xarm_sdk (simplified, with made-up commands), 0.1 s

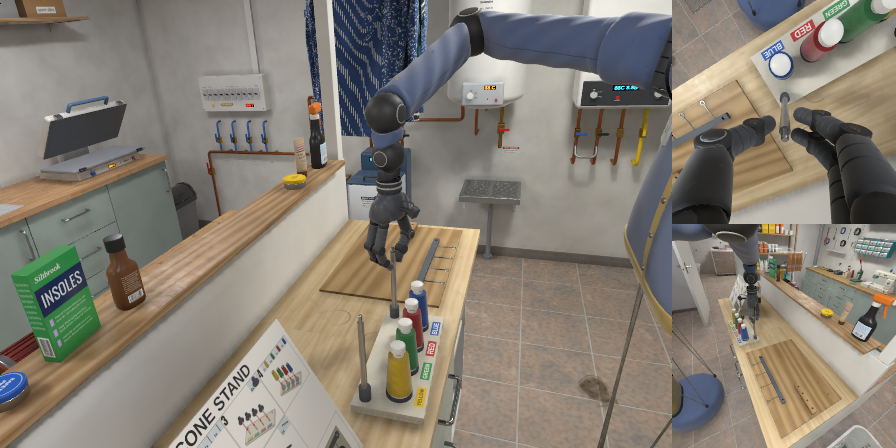R 643 -224 1055, 0 0 -100, 52 85 -1, 21, tips 0 -22 176, 15 22 178, -15 21 177. Base. Camera 376 784 1600, 35 -85 -39, -94 -35 -7
arm.set_servo_cartesian([642.6, -224.0, 1055.0, -179.7, -0.1, 148.5])
arm.set_gripper_position(117)
arm.move_thumb(0.0, -22.3, 176.4)
arm.move_index(15.2, 21.5, 177.8)
arm.move_middle(-15.2, 20.7, 177.5)
base.move(0.0, 0.0, 0.0)

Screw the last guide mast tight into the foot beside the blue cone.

arm.set_servo_cartesian([643.7, -221.6, 1054.6, -179.7, -0.2, 173.0])
arm.set_gripper_position(116)
arm.move_thumb(0.0, -21.6, 176.3)
arm.move_index(15.2, 21.4, 177.8)
arm.move_middle(-15.2, 20.8, 177.4)
